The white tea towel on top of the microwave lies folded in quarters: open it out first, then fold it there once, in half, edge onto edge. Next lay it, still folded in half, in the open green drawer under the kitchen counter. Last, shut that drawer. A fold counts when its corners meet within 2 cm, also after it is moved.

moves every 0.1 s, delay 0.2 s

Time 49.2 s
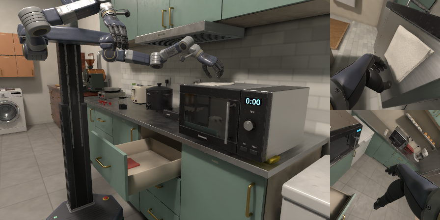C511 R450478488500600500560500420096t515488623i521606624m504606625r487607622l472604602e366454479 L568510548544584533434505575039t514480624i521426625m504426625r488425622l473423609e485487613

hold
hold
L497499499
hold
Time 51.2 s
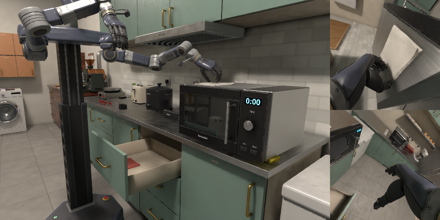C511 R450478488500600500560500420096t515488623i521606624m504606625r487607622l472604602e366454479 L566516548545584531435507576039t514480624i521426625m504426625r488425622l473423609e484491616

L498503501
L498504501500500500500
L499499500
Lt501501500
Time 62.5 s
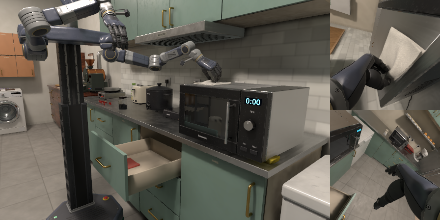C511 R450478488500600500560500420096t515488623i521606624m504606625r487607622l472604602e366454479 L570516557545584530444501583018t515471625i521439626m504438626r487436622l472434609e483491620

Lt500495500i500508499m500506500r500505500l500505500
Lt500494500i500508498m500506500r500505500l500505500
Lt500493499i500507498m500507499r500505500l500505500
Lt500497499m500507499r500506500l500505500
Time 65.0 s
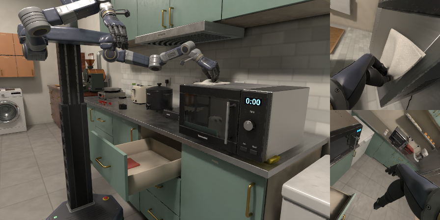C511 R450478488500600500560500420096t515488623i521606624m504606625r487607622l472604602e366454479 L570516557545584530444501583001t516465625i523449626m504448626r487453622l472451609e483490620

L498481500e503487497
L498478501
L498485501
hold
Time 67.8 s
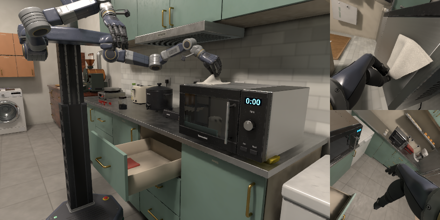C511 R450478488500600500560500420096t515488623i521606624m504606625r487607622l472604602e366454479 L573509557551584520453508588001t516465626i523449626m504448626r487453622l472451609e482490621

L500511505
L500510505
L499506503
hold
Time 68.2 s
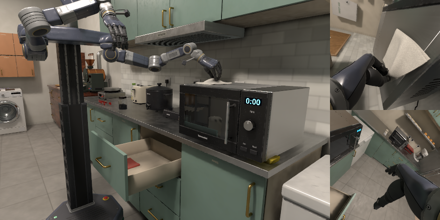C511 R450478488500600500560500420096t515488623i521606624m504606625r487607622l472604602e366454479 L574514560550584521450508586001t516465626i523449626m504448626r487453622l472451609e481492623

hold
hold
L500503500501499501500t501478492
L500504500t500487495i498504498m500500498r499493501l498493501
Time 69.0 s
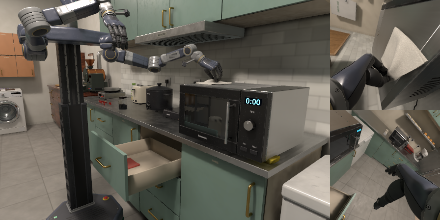C511 R450478488500600500560500420096t515488623i521606624m504606625r487607622l472604602e366454479 L574516561550584522450508586004t515465625i521447626m504444626r486445623l470444610e481493623

Lt500505500i500484497m500495500r501494499l501495499
L499501499r501496500
L499500498i501495499
L499500498i501504502
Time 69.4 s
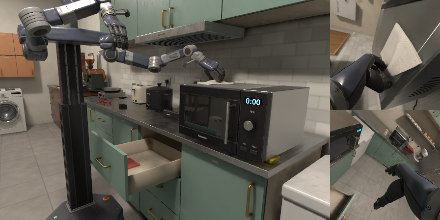C511 R450478488500600500560500420096t515488623i521606624m504606625r487607622l472604602e366454479 L575517561550584522450508586044t514482625i520422624m504425626r487426622l472423609e481493623

L499500498i500507502
L499500498t502498499
L499500498i500505500
L500500498t502498500i501504500
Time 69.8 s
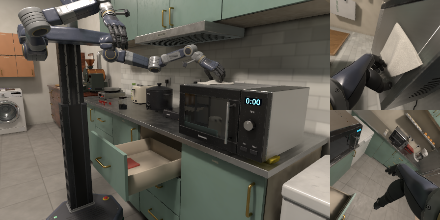C511 R450478488500600500560500420096t515488623i521606624m504606625r487607622l472604602e366454479 L575517560550584522450507586045t514483625i521421625m504425625r488424622l472422609e482493622

L499496499
L499491499
L500486498t499500500
L500484497t499501500i500499500
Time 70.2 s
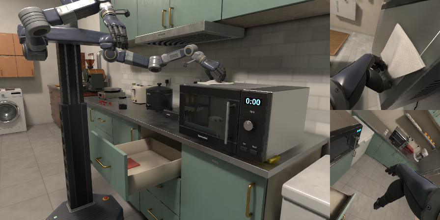C511 R450478488500600500560500420096t515488623i521606624m504606625r487607622l472604602e366454479 L575516559550584522450507586041t516481624i521426625m504425625r488424622l472422609e482493621

L498489497
hold
hold
hold
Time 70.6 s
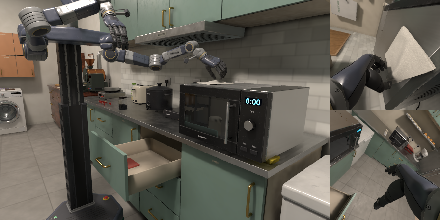C511 R450478488500600500560500420096t515488623i521606624m504606625r487607622l472604602e366454479 L576511558550584522450507586041t515481624i521425625m504425625r488424622l472422609e483490620

L509495500497504498500
L517492497495508497500
L513494490494509497500
L506498486494509497500
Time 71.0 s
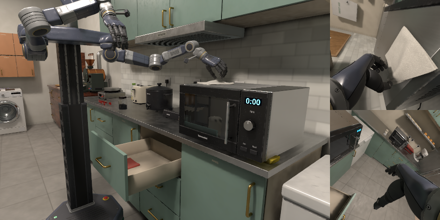C511 R450478488500600500560500420096t515488623i521606624m504606625r487607622l472604602e366454479 L578511558551584519452509587041t515481624i521425625m504425625r488424622l472422609e483490619

L500504491
L497507498499502499500
L496508503
L496508505
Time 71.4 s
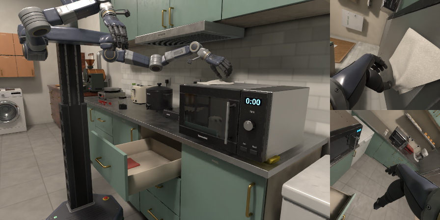C511 R450478488500600500560500420096t515488623i521606624m504606625r487607622l472604602e366454479 L583510553555583507462517591042t515481624i521425625m504424625r488424622l472422609e484491615

L496506506
L496504506
L497503504
L497500502
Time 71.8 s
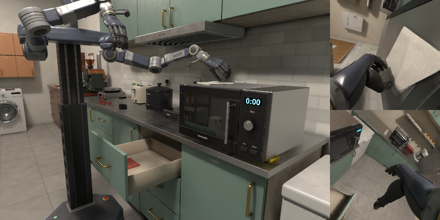C511 R450478488500600500560500420096t515488623i521606624m504606625r487607622l472604602e366454479 L582514555556583507463518591041t515481624i521425625m504424625r488424622l472422609e482495617

L497495503502500501500e502491500
L497491504504500502500
L497488507507499503500
L496488508509500503500
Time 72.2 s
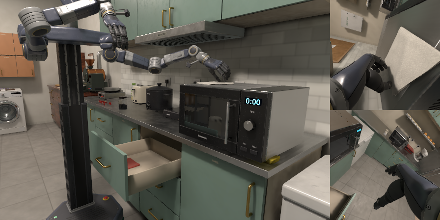C511 R450478488500600500560500420096t515488623i521606624m504606625r487607622l472604602e366454479 L581514556555583507463516592041t515481624i521425625m504424625r488424622l472422609e482494618

L496491509508500503500
L496495508505500502500
L497497505502500501500
hold
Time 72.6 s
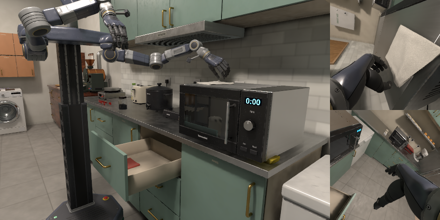C511 R450478488500600500560500420096t515488623i521606624m504606625r487607622l472604602e366454479 L581510560551584517462504593041t515481624i521425625m504424625r488424622l472422609e484487617

L498499501
hold
L496500501501499500500
L488504505502497501500
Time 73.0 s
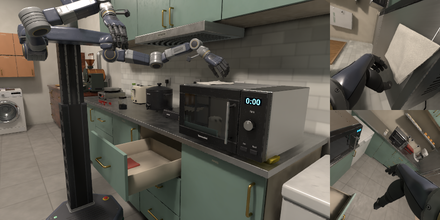C511 R450478488500600500560500420096t515488623i521606624m504606625r487607622l472604602e366454479 L580510561550584519462502593041t515481624i521425625m504424625r488424622l472422609e484486617

L481508508503494501500
L485510506
L493509503
L498506501
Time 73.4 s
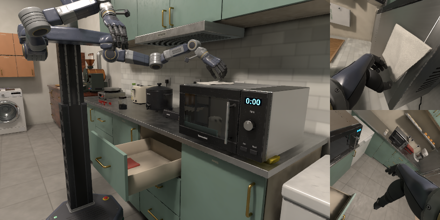C511 R450478488500600500560500420096t515488623i521606624m504606625r487607622l472604602e366454479 L576512563549584524458499591041t515481624i521425625m504424625r488424622l472422609e483488621

L499503499
L498501499
hold
Li500499500
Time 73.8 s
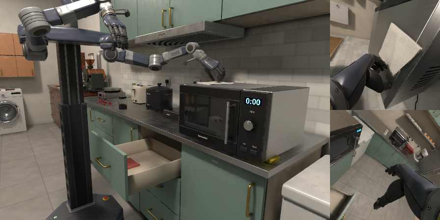C511 R450478488500600500560500420096t515488623i521606624m504606625r487607622l472604602e366454479 L575516564548584524457499590041t515481624i521425625m504424625r488424622l472422609e482490622

hold
Lt500496500i500503500m500504500r500504500l501505500
L499499498t500495500i500504500m500505500r500505500l501506500
L500499495i500504500m500505500r500505500l500505500
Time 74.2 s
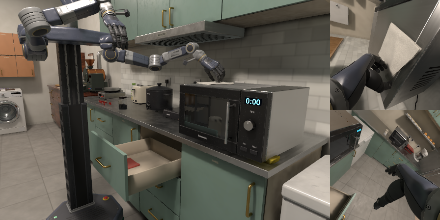C511 R450478488500600500560500420096t515488623i521606624m504606625r487607622l472604602e366454479 L575516564548584524457499590042t515481624i521425625m504424625r488424622l472422609e482490622

L500499495t500496500i500504500m500505500r500505500l500505500
L500499497t500496500i500504500m500505500r500505500l500505500
L499499498t500496500i500504500m500505500r500505500l500505500
L499499497t500496500i500503500m500505500r500505500l500505500
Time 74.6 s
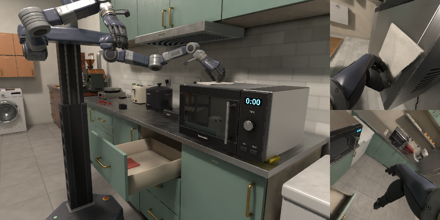C511 R450478488500600500560500420096t515488623i521606624m504606625r487607622l472604602e366454479 L575516562548584524457499590031t515476624i521430625m504431625r488430622l472429609e483490620

L499499497t500496500i500504500m500505500r500505500l500505500
L499498497t500496500m500505500r500505500l500505500
L499498497t500496500i500503501m500505500r500505500l500505500
L499498497t500496500i500503501m500505500r500505500l500505500
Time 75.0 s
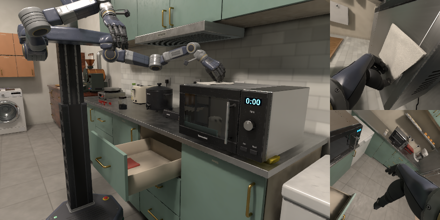C511 R450478488500600500560500420096t515488623i521606624m504606625r487607622l472604602e366454479 L576516561548584524457499590020t515472624i521435625m504437625r488437622l472435609e483490619

L499498498t500495500i500505500m500505500r500505500l500505500
L499498498t500495500i500506500m500505500r500505500l500505500
L499498498t500495500i500506500m500505500r500505500l500505500
L499498498t499495500i500506500m500506500r500506500l500505500
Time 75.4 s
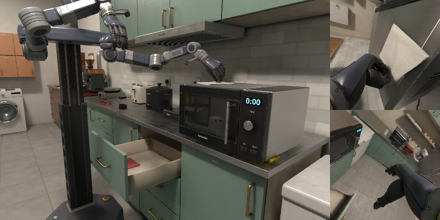C511 R450478488500600500560500420096t515488623i521606624m504606625r487607622l472604602e366454479 L577515559548584524457498590010t515466624i521440626m504444626r488443622l472442609e483489618

Lt499495500i500507500m500506500r500506500l500505500
L498497500t500495500i500507499m500505500l501504500
L498493500t500494500i500506499
L498490500t500493499m500502499
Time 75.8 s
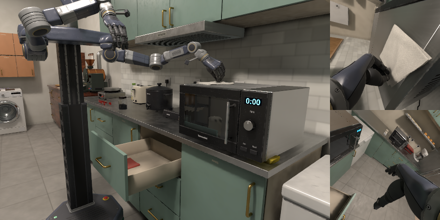C511 R450478488500600500560500420096t515488623i521606624m504606625r487607622l472604602e366454479 L577515558548584524457499590000t515460625i521447626m504451626r488451622l472448609e484489617

L498487499t500494499i500503499l500501500
L499485499t501489496i499505498m500503498
L499490499t502483493i499509496m501505497
L498496500t503479492i498511496m501506497
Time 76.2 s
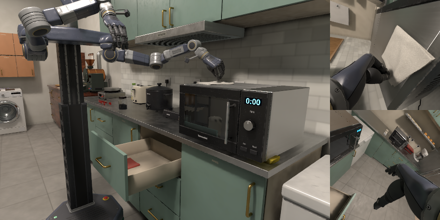C511 R450478488500600500560500420096t515488623i521606624m504606625r487607622l472604602e366454479 L577512558548584524457499590000t514460626i521451625m504452626r488453622l473451609e484487616

Lt501498499i500498500m500497499r500497500l500496500
Lm500497500
hold
Lt501495498i500503499m500501499
